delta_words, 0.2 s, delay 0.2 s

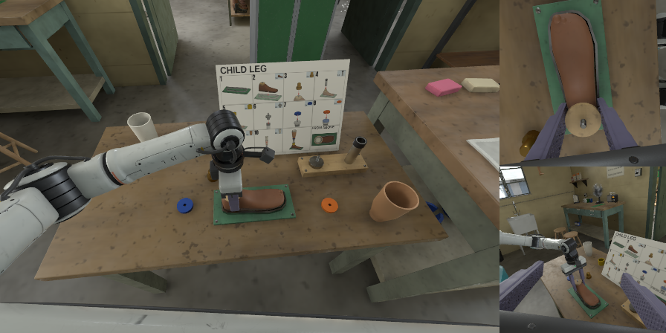R 339 145 176, -86 29 42, 50 30 81, 128. L -44 525 287, 1 100 0, 9 0 -100, 48. Base. Head 2 53. Camera 577, 0 79 61, 100 0 0

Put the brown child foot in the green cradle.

R right 0 tipaway 0 L right 2 down 2 away 1 tipleft 3 close 10 B500500500 E500500
